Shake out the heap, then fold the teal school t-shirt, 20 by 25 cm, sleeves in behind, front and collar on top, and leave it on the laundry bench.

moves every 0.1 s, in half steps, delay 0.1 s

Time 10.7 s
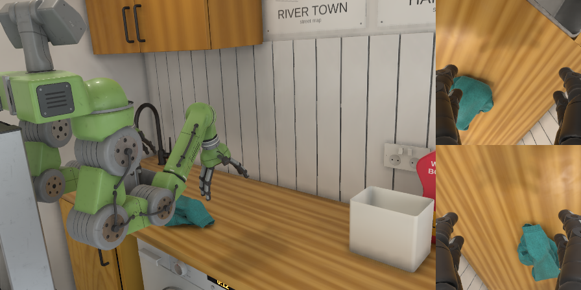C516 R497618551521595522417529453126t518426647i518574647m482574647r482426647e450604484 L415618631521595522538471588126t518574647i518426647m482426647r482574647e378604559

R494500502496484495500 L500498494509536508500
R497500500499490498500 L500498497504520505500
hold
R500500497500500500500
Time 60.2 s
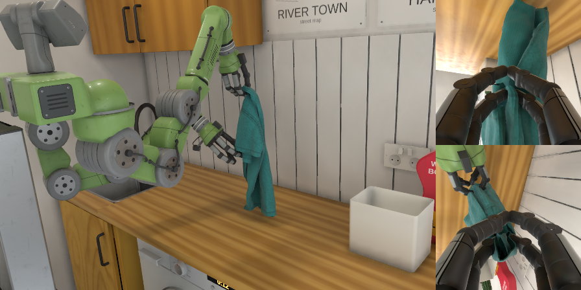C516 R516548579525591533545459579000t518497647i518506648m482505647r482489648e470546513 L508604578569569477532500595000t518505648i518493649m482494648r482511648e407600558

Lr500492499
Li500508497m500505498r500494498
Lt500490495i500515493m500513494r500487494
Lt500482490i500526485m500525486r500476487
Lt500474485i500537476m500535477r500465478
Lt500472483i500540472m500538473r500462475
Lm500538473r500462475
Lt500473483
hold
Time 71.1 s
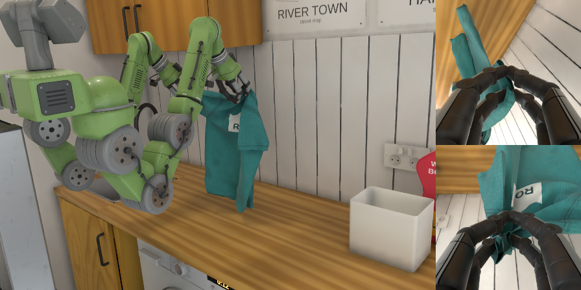C516 R513550568535583544425496567000t518497647i518506648m482505647r482490648e465560503 L473549604559575529520452585000t518503647i518494649m482495648r482510648e406569563

R494498500500496497500 L497438490518504493500
R493498501499496496500 L497438490517504496500
R488498502497496497500 L497436490517504496500
R487498500497494497500 L498438491519504497500
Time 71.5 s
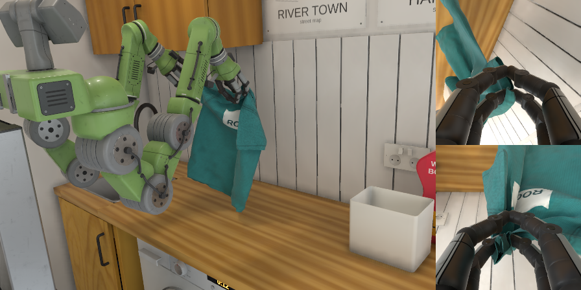C516 R513550569535582544424498564000t518497647i518506648m482505647r482490648e464560503 L473536602562569536520441578000t518503647i518494649m482495648r482510648e409563562

R489500499 L498450491514504498500
R490500498499496498500e500504506 L498464491510502499500
Re504506507 L496480495
R496498498 L497492497
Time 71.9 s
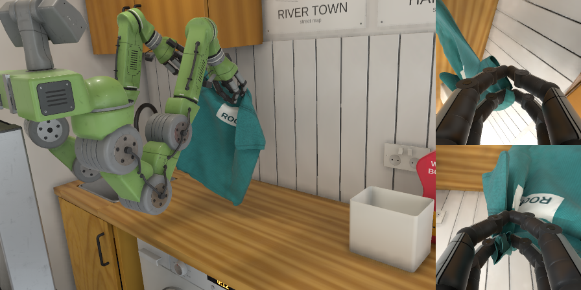C516 R510550569535583544421500562000t518497647i518506648m482505647r482490648e463560503 L473527601564565541522434572000t518503647i518494649m482495648r482510648e411558561

L499498498502500499500
L499498498
hold
hold
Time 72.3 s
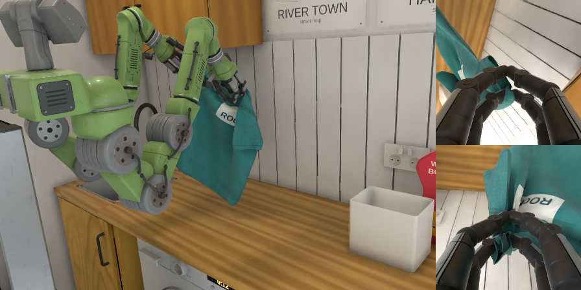C516 R510550569535583544421500562000t518497647i518506648m482505647r482490648e463560504 L473526602564565541521434572000t518503647i518494649m482495648r482510648e411558562

hold
Rt500525484i500464475m500466477r500537476
Rt500511491i500479486m500481487r500523486
Rt500488499i500507497m500508498r500496497
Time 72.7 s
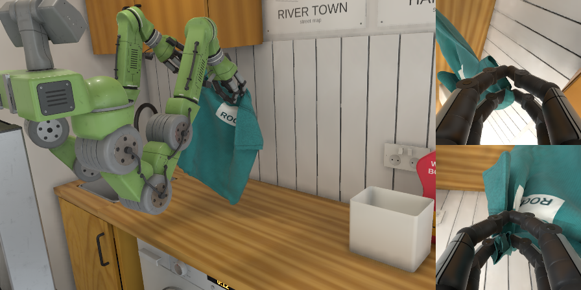C516 R510550569535583544421500562000t518497647i518506648m482505647r482490648e463560504 L473526601564565541521434572000t518503647i518494649m482495648r482510648e411558562

Rt500475500i500525499m500526500r500479499
Ri500527501m500529501r500475500
Rt500480501m500525501r500478501
Rm500511500r500491500
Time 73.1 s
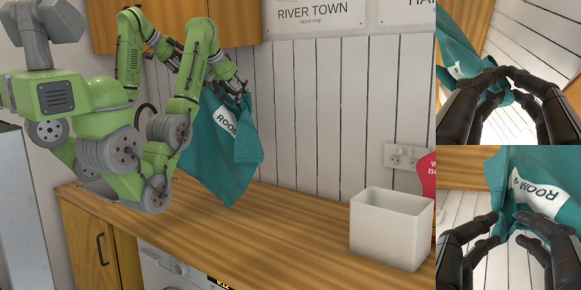C516 R511550569535583544421500562037t518474647i518527647m482528647r482471647e463560504 L473526602564565541521434572000t518503647i518494649m482495648r482510648e411558562

Rm500502500
hold
Rr500501500
hold
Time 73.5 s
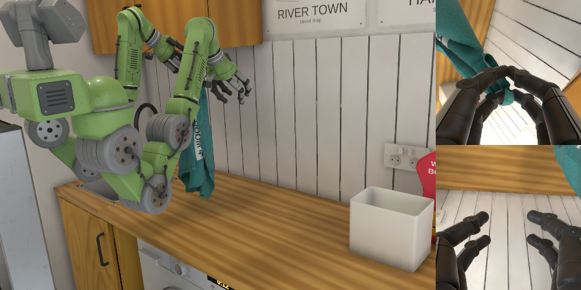C516 R510550569535583544421500562049t518467647i518532647m482534647r482466647e463560504 L473526602564565541521434572000t518503647i518494649m482495648r482510648e411558562

hold
hold
hold
hold
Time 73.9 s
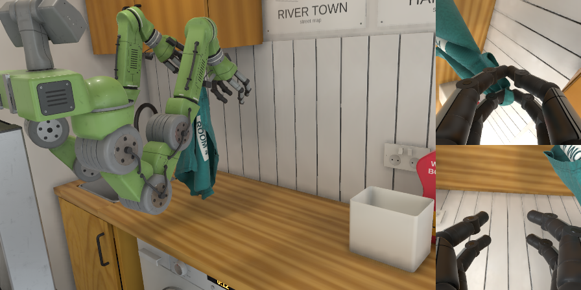C516 R511550569535583544421500562049t518467647i518533647m482533647r482467647e463560504 L473526602564565541521434572000t518503647i518494649m482495648r482510648e411558562

hold
hold
hold
hold
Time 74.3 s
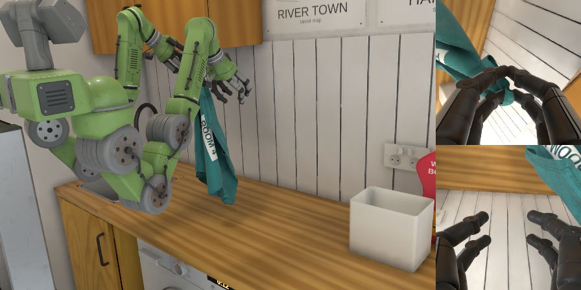C516 R511550569535583544421500562049t518467647i518533647m482533647r482467647e463560504 L473526601564565541521434572000t518503647i518494649m482495648r482510648e411558562

hold
hold
hold
hold
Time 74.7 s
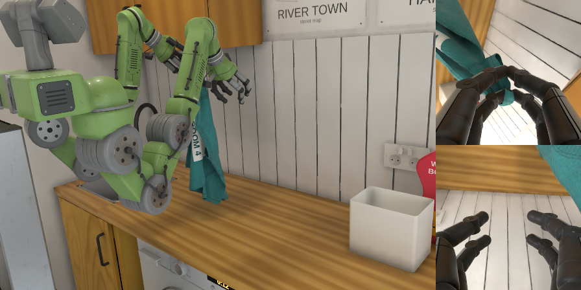C516 R511550569535583544421500562049t518467647i518533647m482533647r482467647e463560504 L473526602564565541521434572000t518503647i518494649m482495648r482510648e411558562

hold
hold
R506500485500496497500
R517502470500488494500
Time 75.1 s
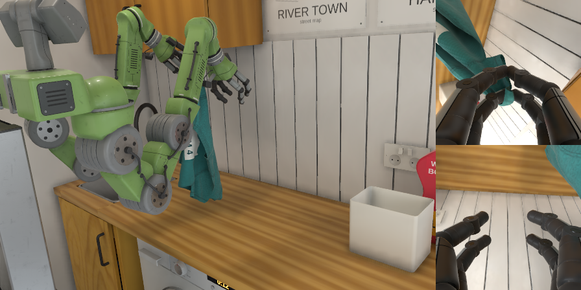C516 R511550569535583544421500562049t518467647i518533647m482533647r482467647e464561503 L473526602564565541521434572000t518503647i518494649m482495648r482510648e411558562

R528504456501480492500
R536508446499476490500
R534514450499474490500
R525520461498472491500
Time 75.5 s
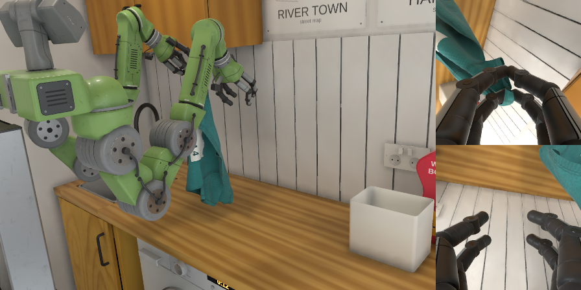C516 R517551560533580550413505550050t518467647i518533647m482533647r482467647e468566497 L473526601564565541521434572000t518503647i518494649m482495648r482510648e411558562

R513528476498472494500
R507538486497474497500
R505550490497474497500
R506560492496474498500
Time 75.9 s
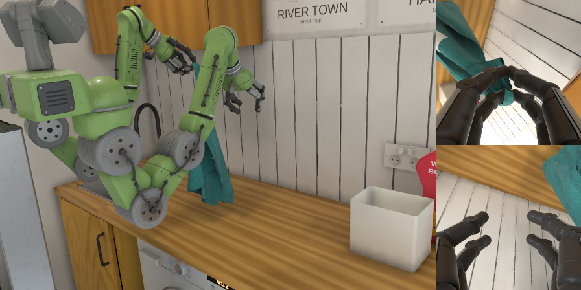C516 R520558556526580555406509531050t518467647i518533647m482533647r482467647e472573493 L473526601564565541521434572000t518503647i518494649m482495648r482510648e411558562

R506570492497474500500
R505574493497474503500
R503578495498474504500
R502578496500474503500
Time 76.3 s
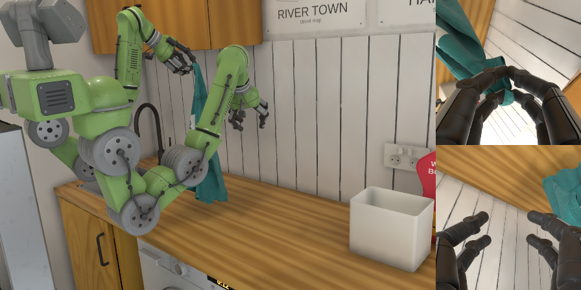C516 R522573555515581557401510513050t518467647i518533647m482533647r482467647e473584490 L473526601564565541521434572000t518503647i518494649m482495648r482510648e411558562

R502580496501474504500
R500578497501474504500
R500576497503474503500
R500574500503474503500
